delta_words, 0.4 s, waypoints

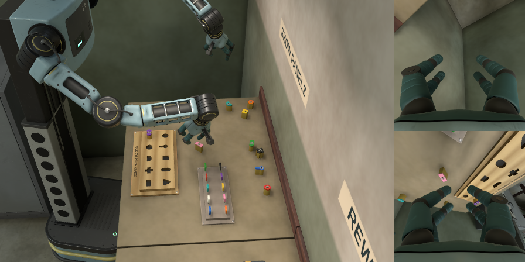R -24 1122 1174, -23 90 36, -85 0 -53, 27, tips 19 -22 131, 19 22 132, -19 21 131, -19 -21 131. L 93 1077 1635, 18 91 38, -90 0 43, 58, tips 19 37 131, 19 -37 131, -19 -37 131, -19 37 131. Base. Camera 1255, 0 68 73, 100 1 0

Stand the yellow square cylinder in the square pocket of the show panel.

R left 1 up 1 away 2 tipaway 0t500500500i500500500m500500500r500500500 L left 1 away 3 tipaway 0 open 1t500500500i500500500m500500500r500500500 B513483500
